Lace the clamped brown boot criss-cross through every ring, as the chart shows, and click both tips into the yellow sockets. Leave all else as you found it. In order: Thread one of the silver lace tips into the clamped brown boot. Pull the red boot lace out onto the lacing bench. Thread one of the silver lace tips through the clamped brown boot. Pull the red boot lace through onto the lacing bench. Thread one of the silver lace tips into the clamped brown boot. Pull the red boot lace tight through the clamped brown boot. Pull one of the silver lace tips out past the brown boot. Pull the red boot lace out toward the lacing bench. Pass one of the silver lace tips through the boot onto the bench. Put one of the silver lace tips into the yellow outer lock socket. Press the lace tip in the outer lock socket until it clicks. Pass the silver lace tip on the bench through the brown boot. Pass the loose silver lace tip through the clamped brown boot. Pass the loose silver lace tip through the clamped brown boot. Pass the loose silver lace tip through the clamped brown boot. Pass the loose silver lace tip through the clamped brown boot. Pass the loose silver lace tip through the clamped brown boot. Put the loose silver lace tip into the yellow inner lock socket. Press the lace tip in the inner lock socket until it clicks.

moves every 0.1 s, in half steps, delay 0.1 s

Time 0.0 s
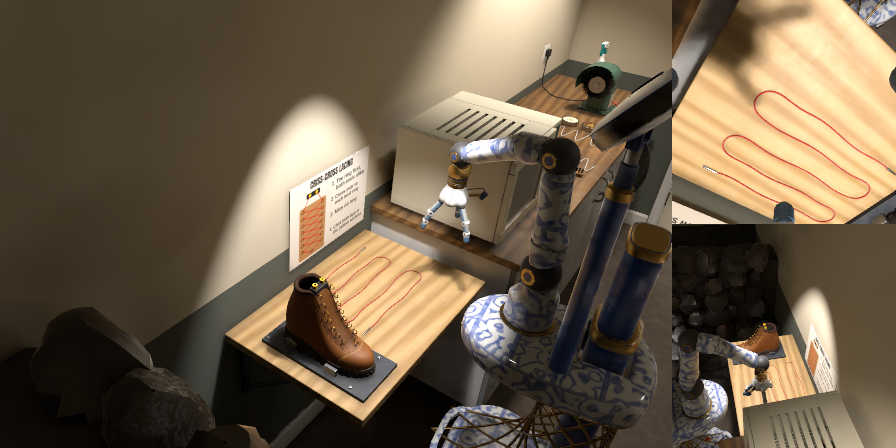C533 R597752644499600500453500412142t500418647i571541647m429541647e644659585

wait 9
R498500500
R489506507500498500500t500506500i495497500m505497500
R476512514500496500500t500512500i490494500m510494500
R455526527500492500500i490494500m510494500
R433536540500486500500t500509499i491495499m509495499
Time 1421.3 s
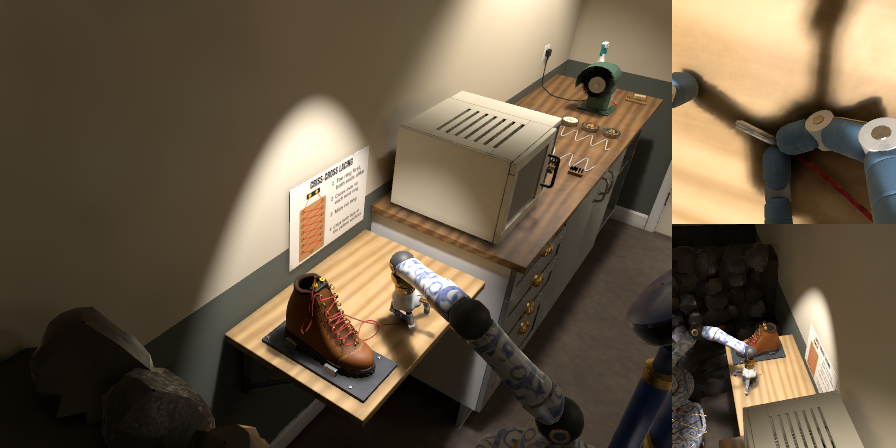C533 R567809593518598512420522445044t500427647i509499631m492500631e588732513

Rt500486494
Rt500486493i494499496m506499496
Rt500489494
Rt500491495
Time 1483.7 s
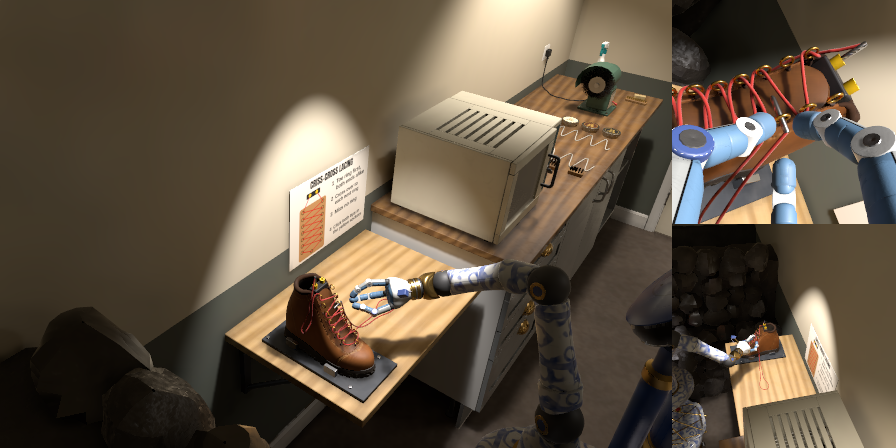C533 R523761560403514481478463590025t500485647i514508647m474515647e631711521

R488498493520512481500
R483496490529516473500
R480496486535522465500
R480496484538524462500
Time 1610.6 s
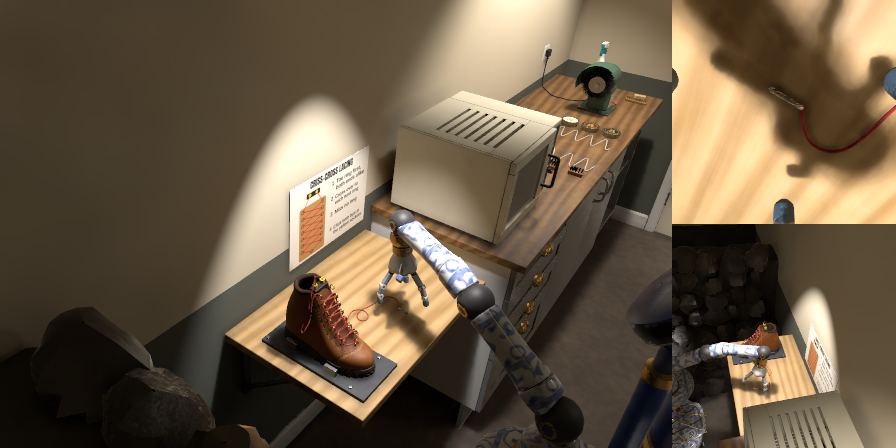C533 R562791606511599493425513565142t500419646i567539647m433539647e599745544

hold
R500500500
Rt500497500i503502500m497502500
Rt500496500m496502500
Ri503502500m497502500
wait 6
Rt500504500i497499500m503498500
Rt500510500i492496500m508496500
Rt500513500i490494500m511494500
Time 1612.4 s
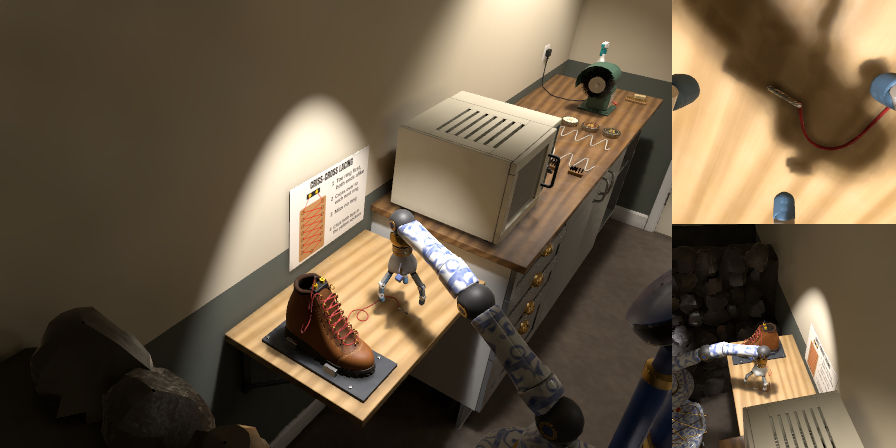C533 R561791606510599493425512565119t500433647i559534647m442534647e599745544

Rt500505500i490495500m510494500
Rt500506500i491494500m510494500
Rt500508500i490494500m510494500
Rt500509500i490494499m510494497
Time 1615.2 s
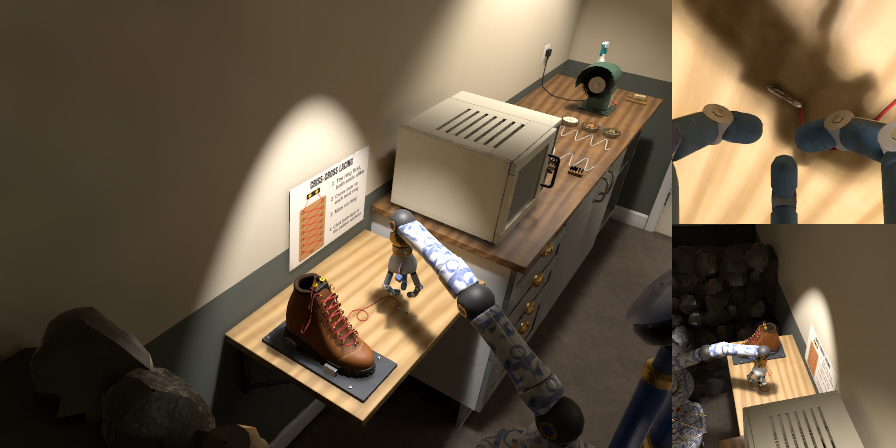C533 R561791606510599493425512565024t500473638i514508633m486508633e599745544

Rt500483505
Rt500483504
Rt500483503
Rt500482501
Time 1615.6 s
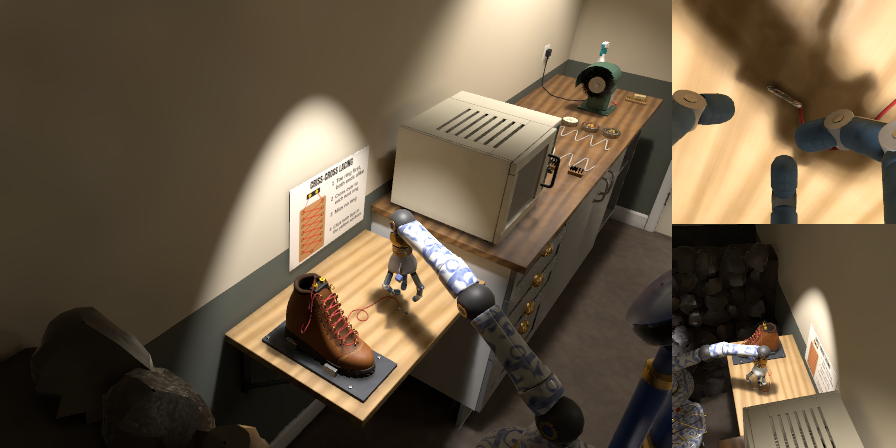C533 R561791606510599493425512565038t500453644i515508633m486508633e599745544

Rt500482500
Rt500482499
Rt500482497
Rt500482496
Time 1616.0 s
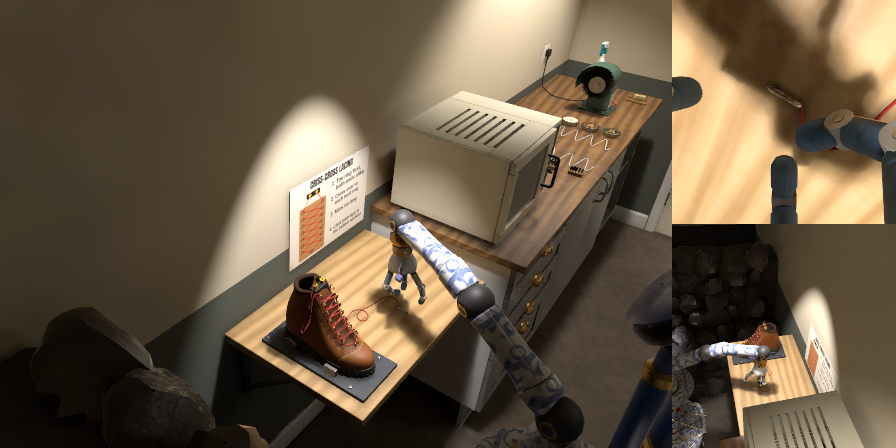C533 R561791606510599493425512565052t500431644i515508633m486508633e599745544

Rt500482495
R500502500t500482494
R500512500t500486494
R500524500498500499500t500490495
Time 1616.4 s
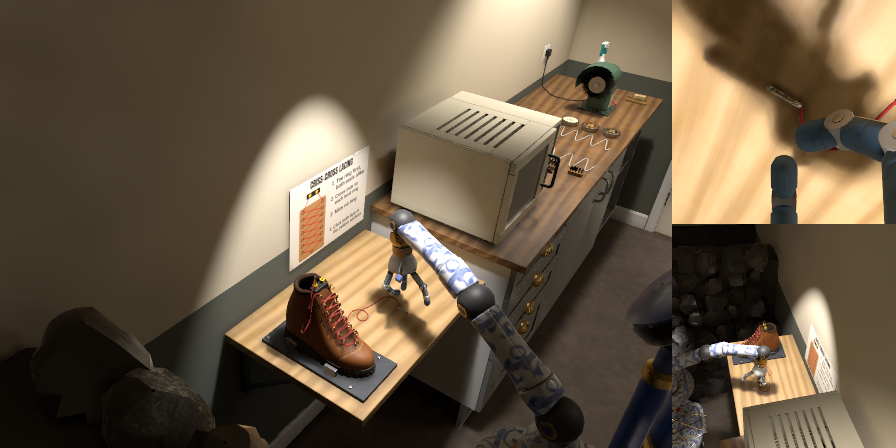C533 R561791606510599493425512565067t500409639i515508633m486508633e599745544

R500538500495500495500t500493496
R500546500494502493500t500495497
R500544500495502495500t500495497
R500532500t500494497
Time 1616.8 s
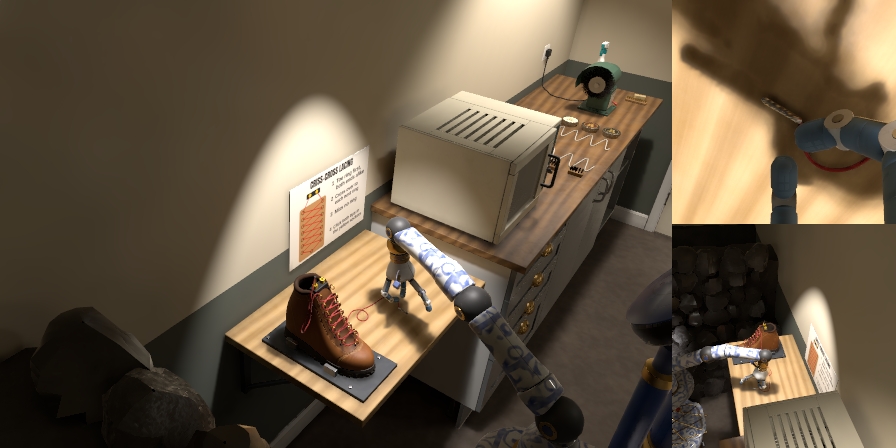C533 R561799606514599490426517565073t500400634i515508633m486508633e598748545

R500518502498500499500t500494497
Rt500494497
Rt500495497
Rt500496497
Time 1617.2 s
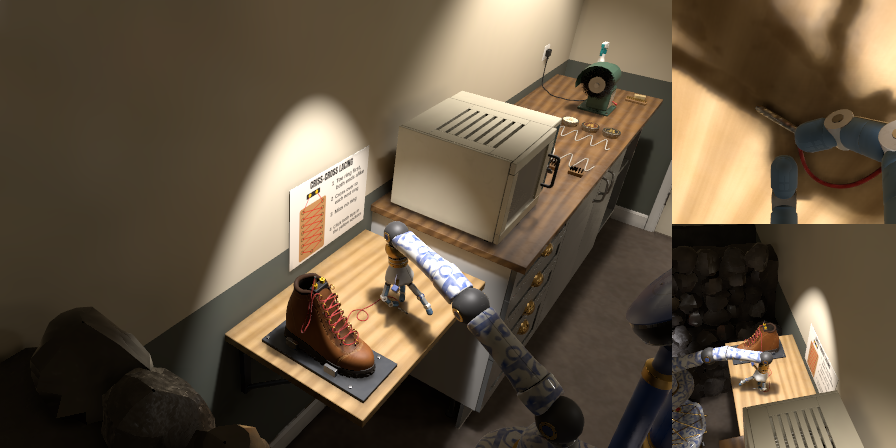C533 R562803606515598488426519565078t500393630i515508633m486508633e597751547

R500500500t500497497
R500510498t500498498
R498520499498498499500
R498522499
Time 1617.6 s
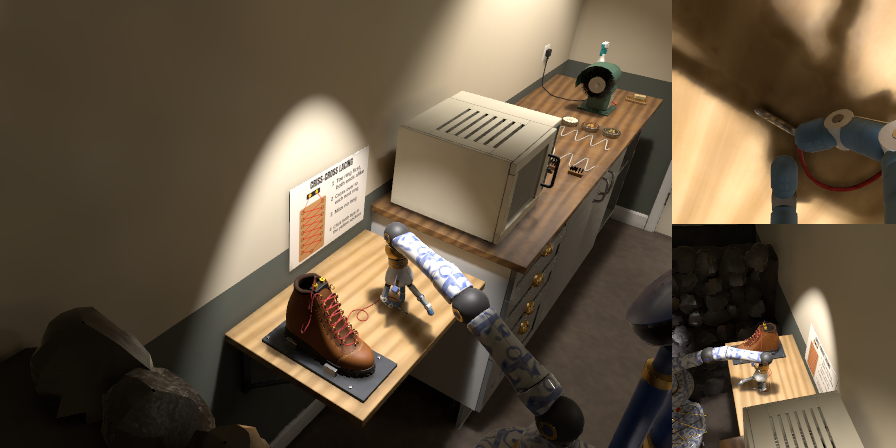C533 R562804606515598488426519565080t500389627i515508633m486508633e597750546

R500520500498500499500
R500510498498500500500
hold
R500500500
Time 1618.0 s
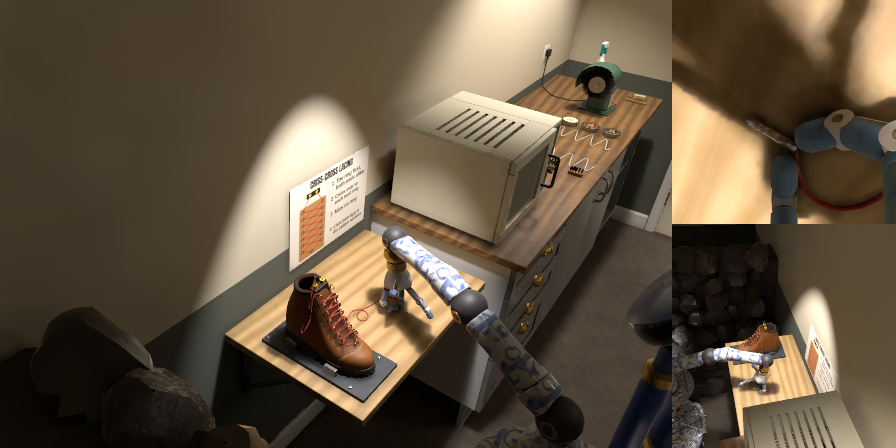C533 R561807606515598486426521564081t500389626i515508633m486508633e597752547

hold
hold
R500502500
hold
R500502500
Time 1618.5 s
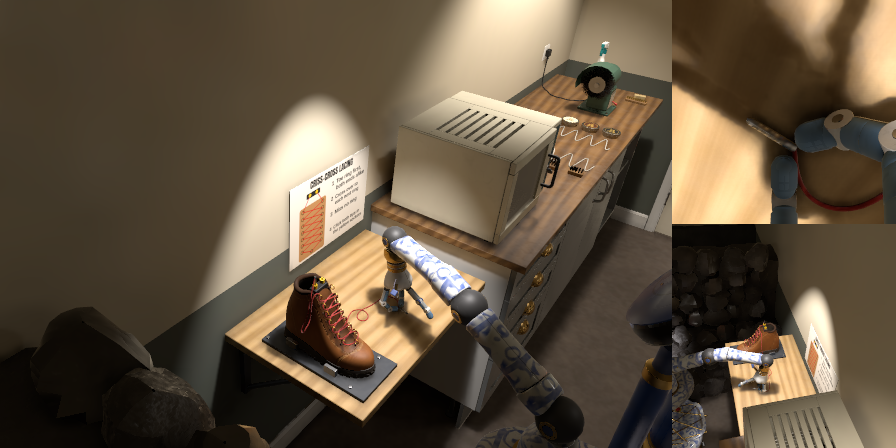C533 R561807606515598486426520564081t500389626i515508633m486508633e597752547

R500502500
R500504500
R500504500
R500500500
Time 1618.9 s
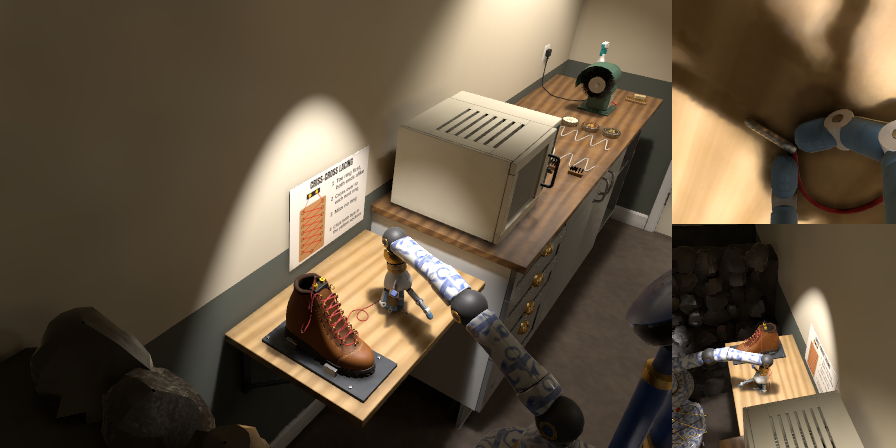C533 R561808606515598487426520564081t500389626i514508632m486508633e597752547

hold
hold
hold
hold
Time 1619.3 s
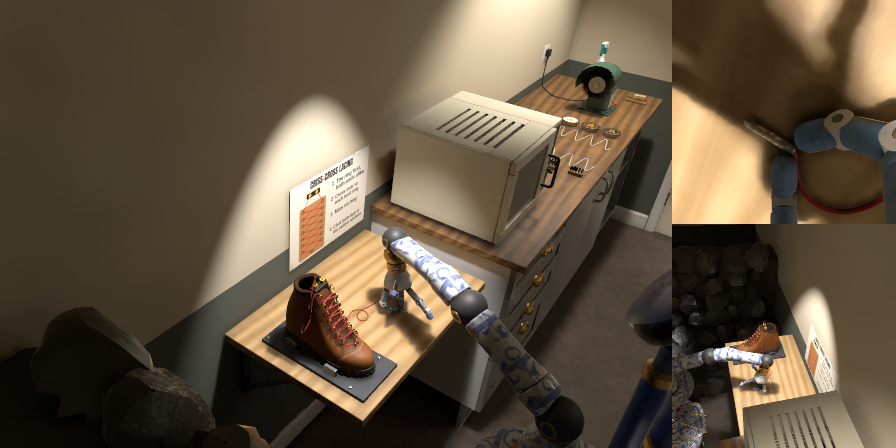C533 R561808606515598486426520564081t500389626i514508632m486508633e597752547

hold
R501500498t500507506i499500500m501499500
R503502497t500534520i496498500m504498500
hold
Rt500526513i496498500m504498500
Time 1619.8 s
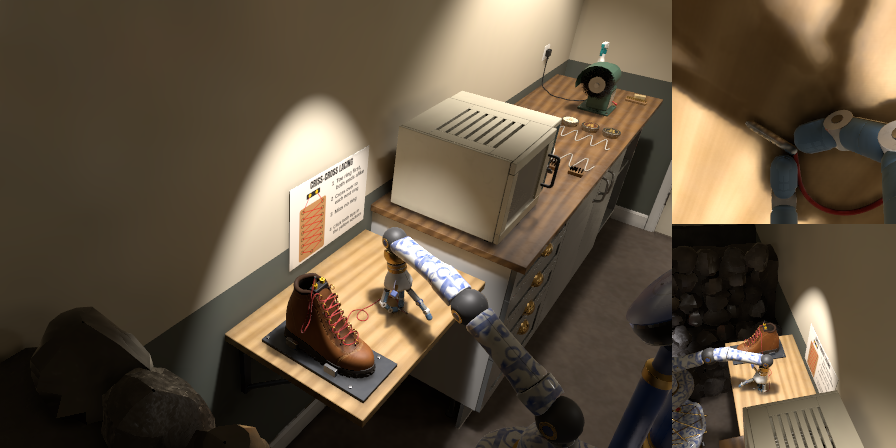C533 R561808605515598486426520564073t500397634i513508632m487508632e597751546

Rt500513503i496498500m504498500
Rt500509501i496498500m504498500
Rt500507500i496498500m504498500
Ri501500500m499500500
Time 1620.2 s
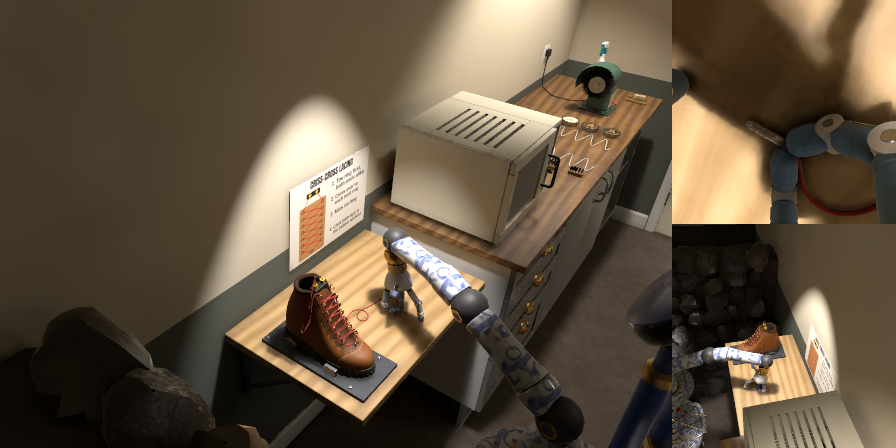C533 R562808605515598487426520564047t500426646i509505632m491505632e597751546

Ri501501500m500501500
Rt500499500
Rm500501500
Rt500498500
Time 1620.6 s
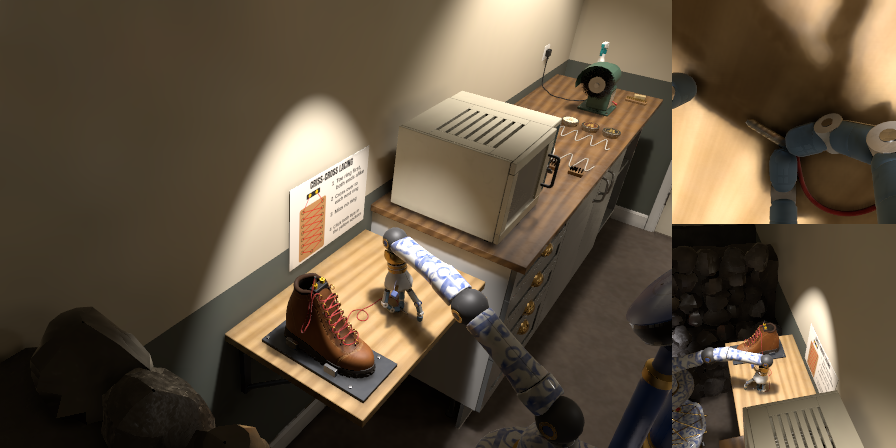C533 R562808605515598486426520564045t500429646i509505632m491505632e597751546

Rt500497501i498499499m502499499
Rt500503502i494497496m506497496
Rt500510503i490495492m510494492
Rt500514503i488494491m512494491
Rt500511502m512495491
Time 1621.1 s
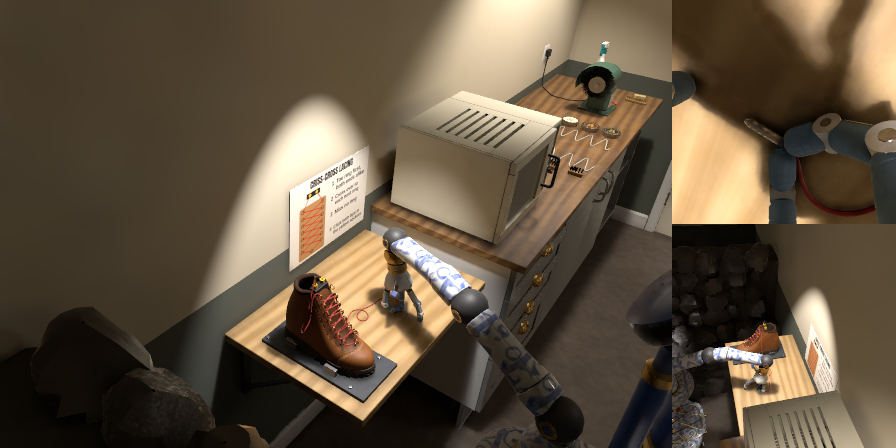C533 R562808605515598486426520564043t500431648i509503632m491503632e597751546

hold
hold
hold
Rt500497500
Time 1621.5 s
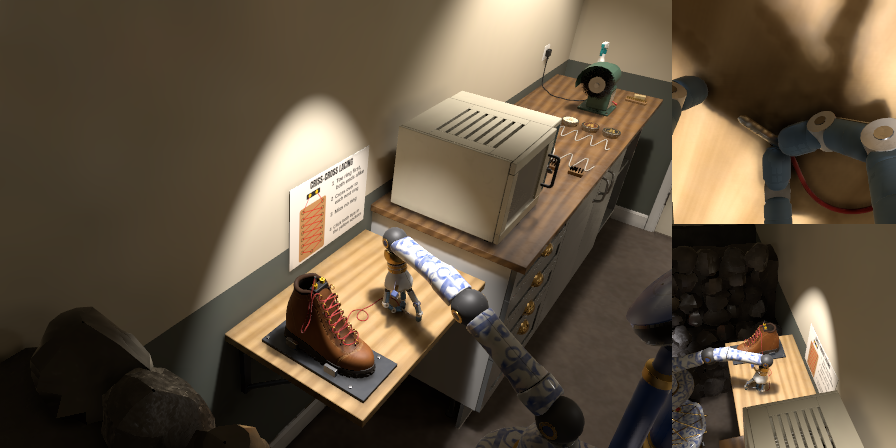C533 R562808605516598486426521564038t500436649i509500630m492499631e597751546

Rt500486495i493499496m507499496
hold
Rt500486495
Rt500487494
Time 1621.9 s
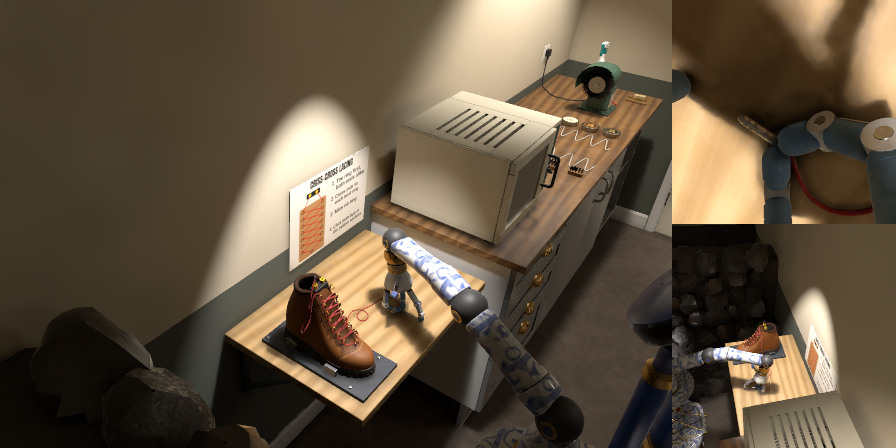C533 R562808605516598486426521564046t500424645i509500631m492499631e597752547

R500500500t500486493
Rt500486492i494499496m506500496
Rt500489494
Rt500492496
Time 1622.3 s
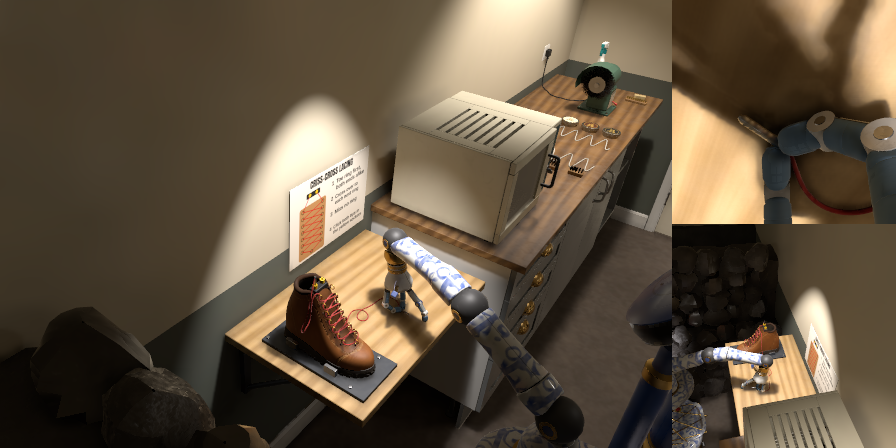C533 R562809605515598486426521564057t500408638i509500631m491499631e597751546

hold
hold
hold
R500494500
R500488500
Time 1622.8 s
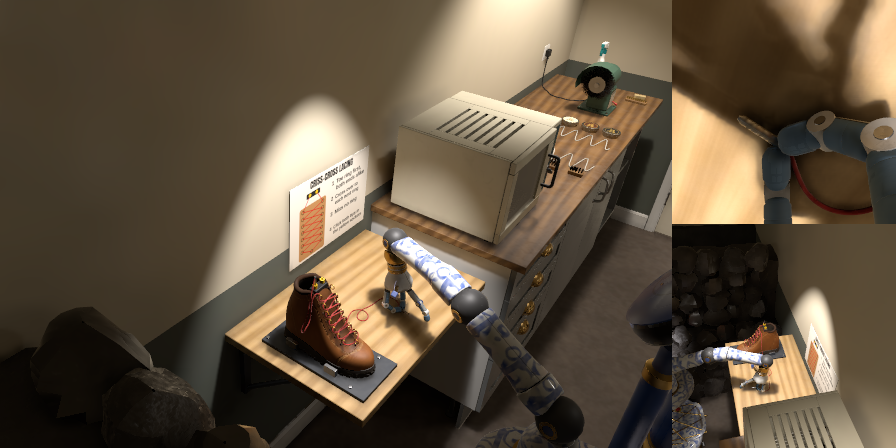C533 R562808605515598486426520564061t500402635i509500630m491499631e597751546

R500482500
R500476500
R500466500502500501500
R502458500505500503500
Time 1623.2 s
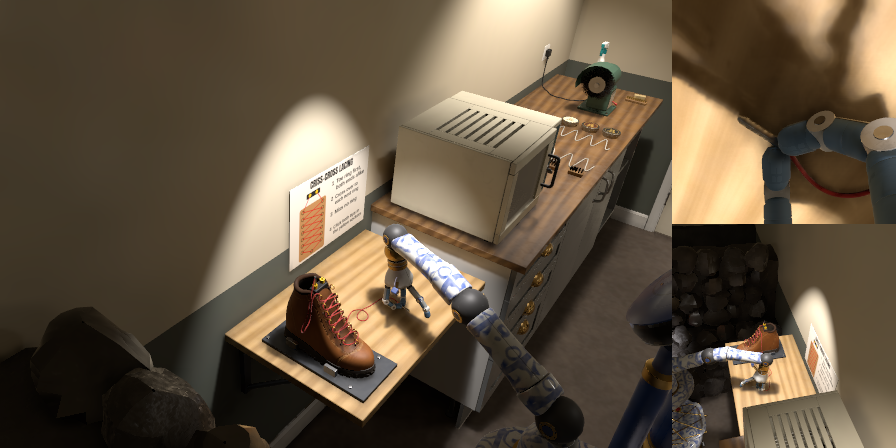C533 R561804605515598487426520564061t500402635i509500630m491499631e597751547

R501462498
R500474500502500501500
R500486500
hold
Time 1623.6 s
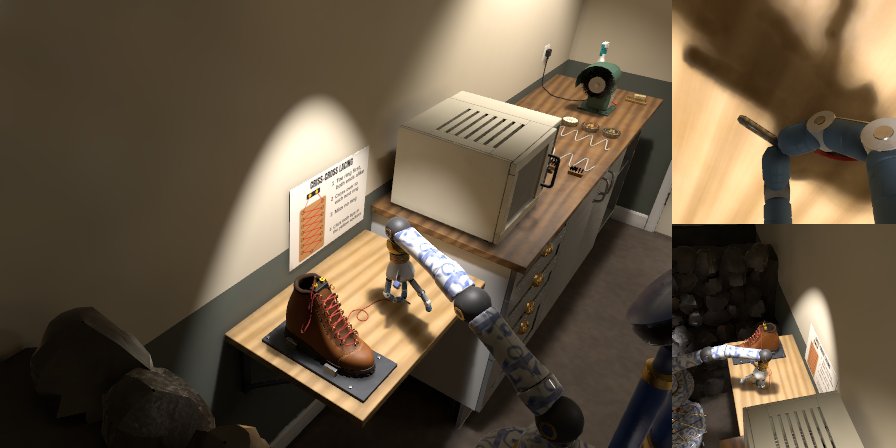C533 R561798605514598489425517564061t500402635i509500630m491499631e598749546

hold
hold
hold
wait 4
R496490499505504505500
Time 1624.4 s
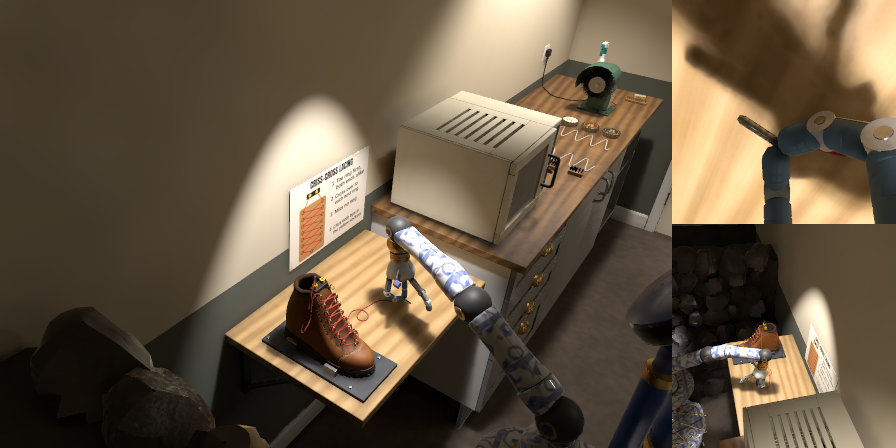C533 R562797605514598489425517564061t500402635i509500630m491499631e598748546

R491478498509508512500
R484458491518514523500
R477440489522522534500
R470422484526528543500
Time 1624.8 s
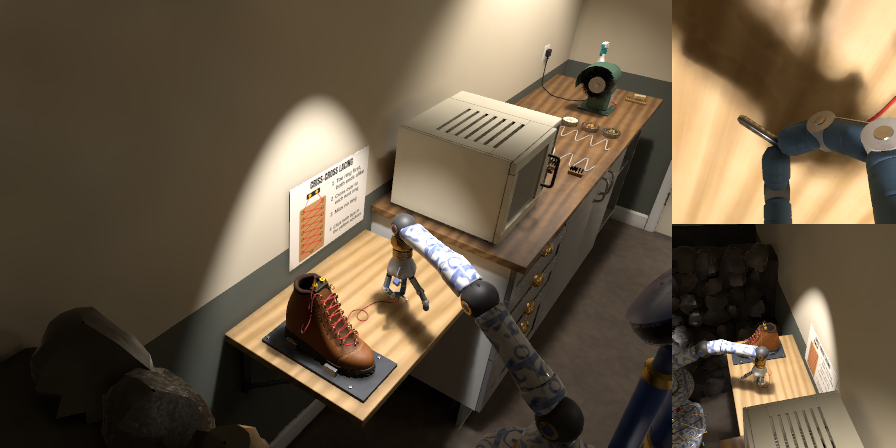C533 R559792605502600497429503571061t500402635i509500630m491499631e600739540

R466416485528532551500
R463414482527534555500
R460416478519534557500
R451424474506538560500
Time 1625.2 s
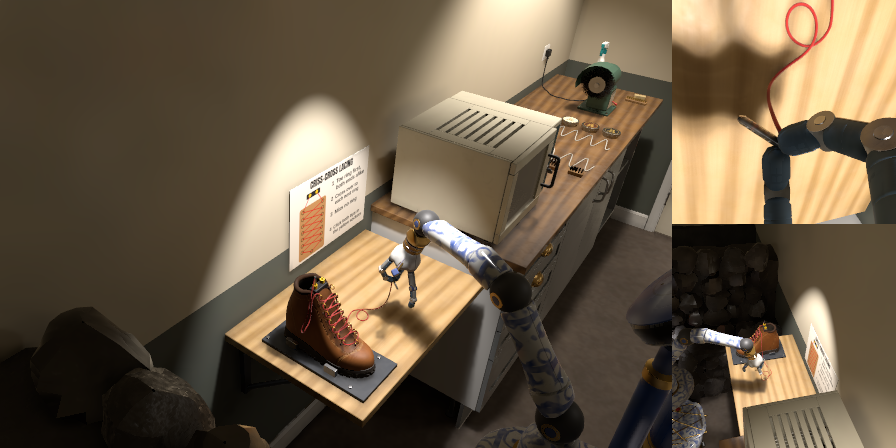C533 R550774602468593519453467582061t500402635i509500630m491499631e611718523

R442434470490540564500
R436446464472542564500
R431456459457540561500
R428464457446538558500
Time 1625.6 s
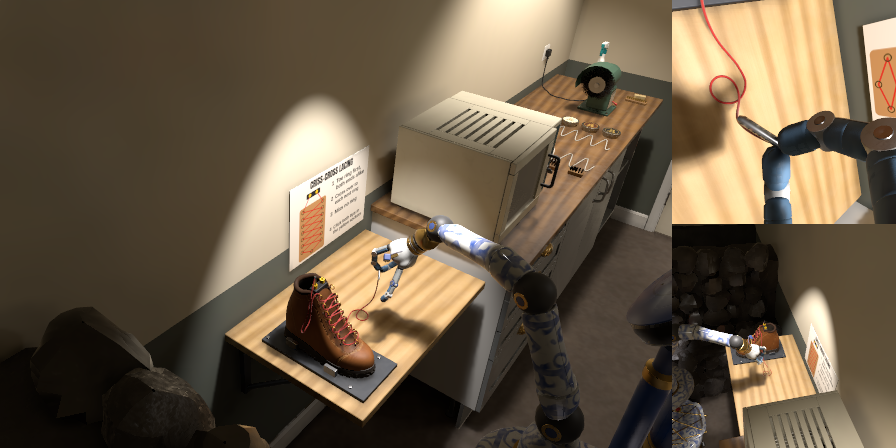C533 R537761595437574524496467594061t500402635i509500630m491499631e621710513

R430470457445532554500
R440476461453524544500
R446482461463516533500
R453492464476508522500
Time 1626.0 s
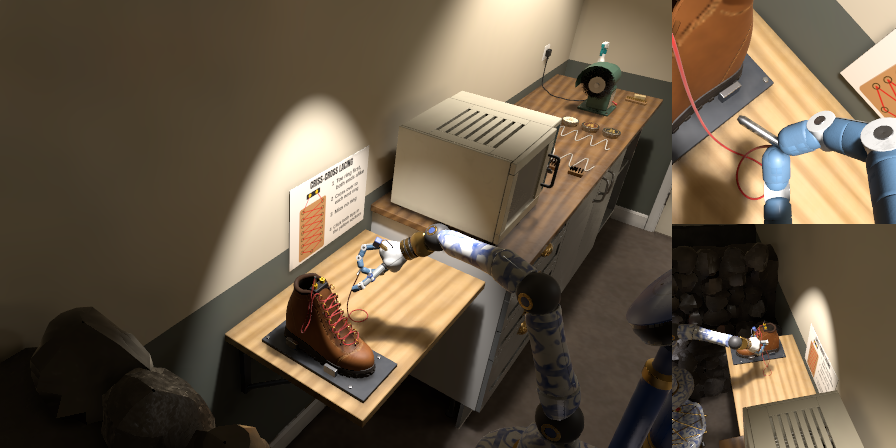C533 R524754586419557515522505597061t500402635i509500630m491499631e623709512

R459500466486504511500
R462502468
R466504469499500502500
R471504472
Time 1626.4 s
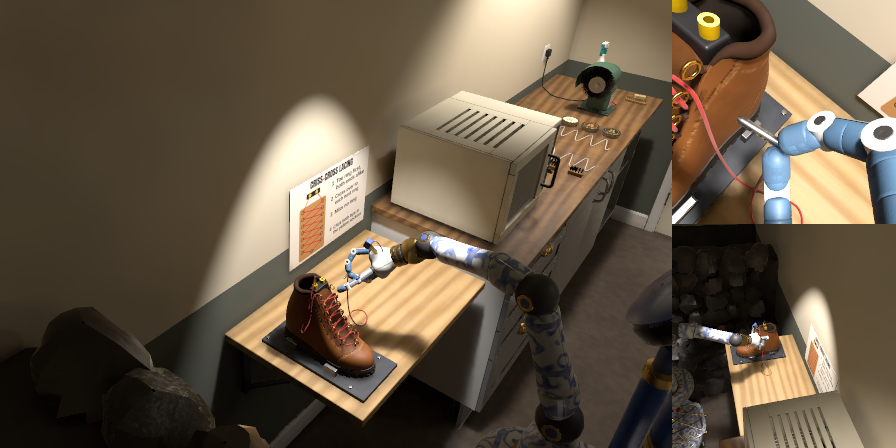C533 R515754579416552513525516596061t500402635i509500630m491499630e621709511

R479502478
R487502487
hold
hold
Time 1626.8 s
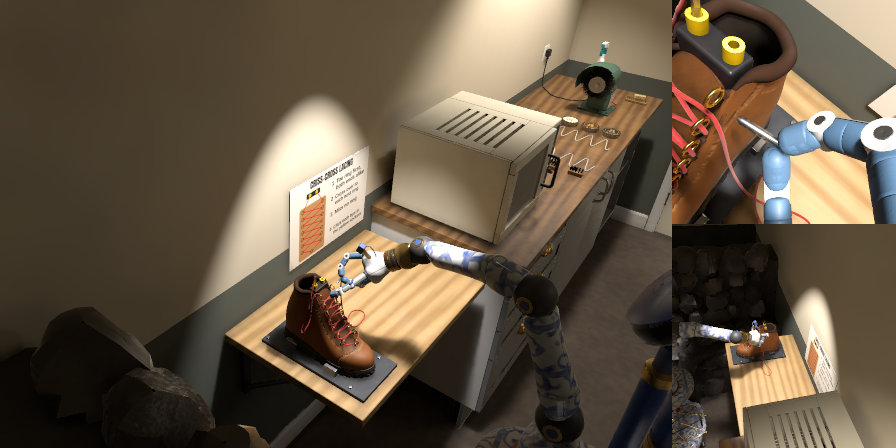C533 R511755575415551513524516596061t500402635i509500630m492499630e620710509

hold
hold
hold
hold
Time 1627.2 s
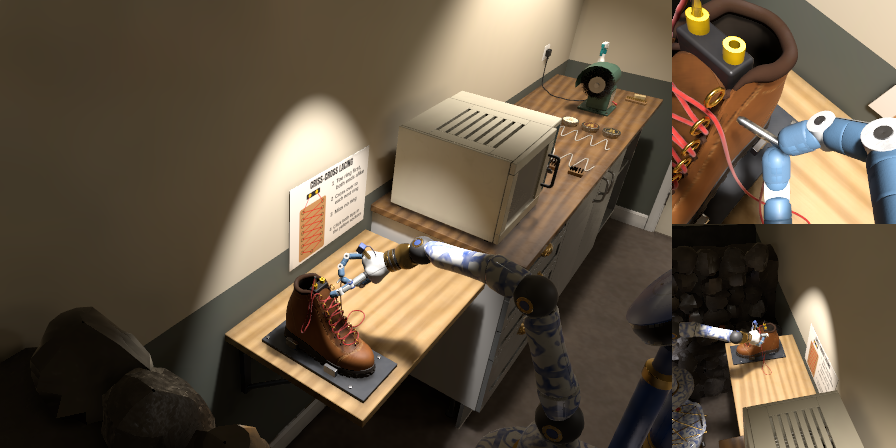C533 R511755575415551513524516596061t500402635i509500630m492499630e620710509

hold
hold
hold
hold
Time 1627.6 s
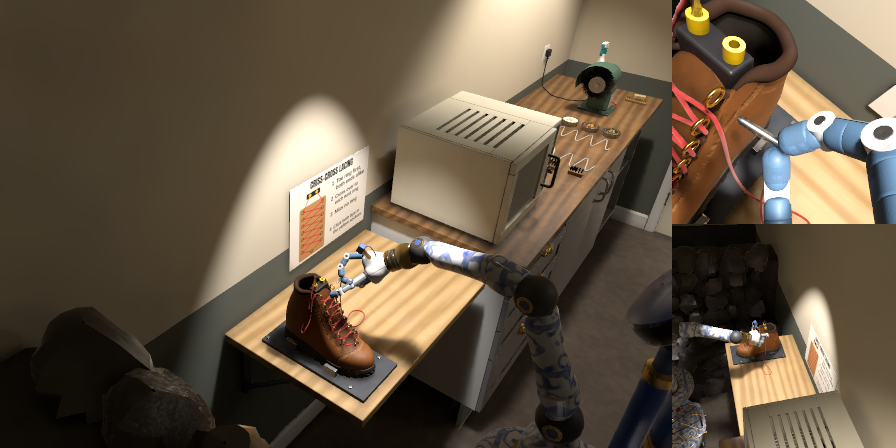C533 R511755575415551513524516596061t500402635i509500630m492499630e620710509

hold
hold
hold
hold
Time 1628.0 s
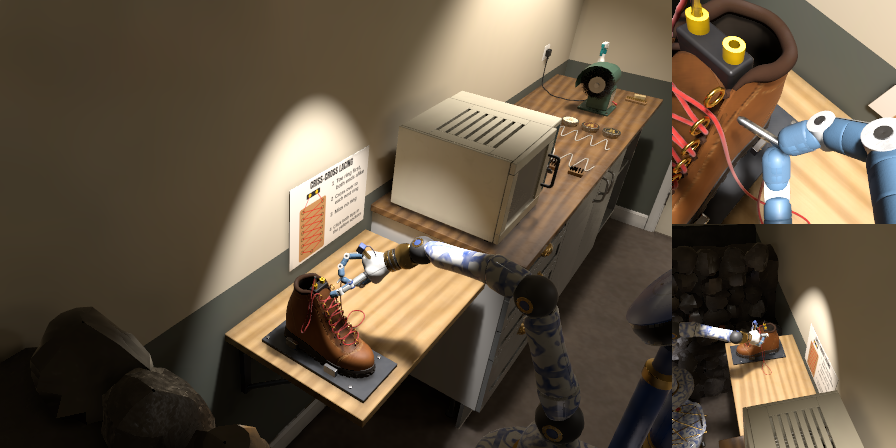C533 R511755575415551513524516596061t500402635i509500630m492499630e620710509

hold
R500500498503502497500
R497498495509506494500
R495496489515512492500
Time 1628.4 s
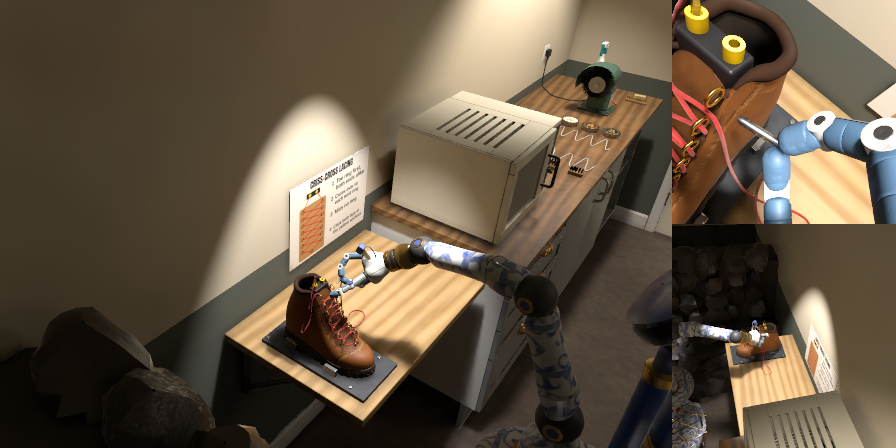C533 R511755575416552515525514596061t500402635i509500630m492499630e620709509

R492496485518516490500
R495494487517514492500
R496496491513508495500
R500498498507504496500
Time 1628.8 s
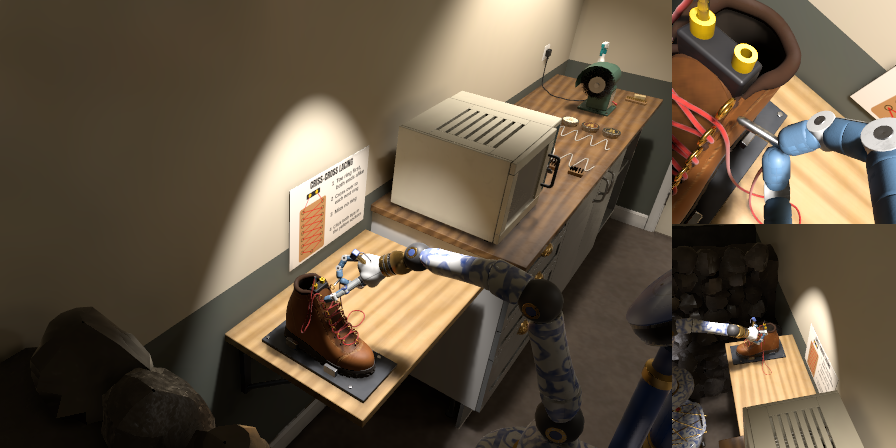C533 R510754573421554528534502594061t500402635i509500630m492499630e621708504

hold
R500498500500502500500
hold
hold
